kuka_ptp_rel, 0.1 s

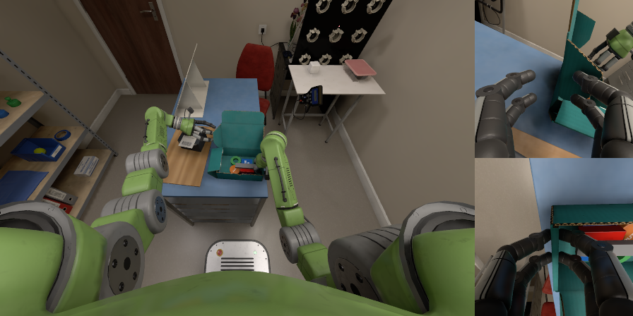R joints -12 -19 52 83 47 -134 -26, 475 -124 903, 17 -1 -99, 6 100 0, 3, tips 18 -8 146, 18 11 146, -18 11 146, -18 -8 145. L joints 16 40 21 23 110 -128 57, 633 127 984, 0 -92 -40, -92 -16 37, 49, tips 19 33 147, 18 -33 147, -18 -33 147, -18 33 146. Torso joints 746. Base. Head 0 57. Camera 103 1 1579, 54 0 -84, 0 -100 0

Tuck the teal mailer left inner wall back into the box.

R: GRIP(0.0)
L: PTP_REL {A1 -0.77, A2 -3.21, A3 3.02, A4 1.69, A5 0.34, A6 0.12, A7 1.67}
L: GRIP(50.2)
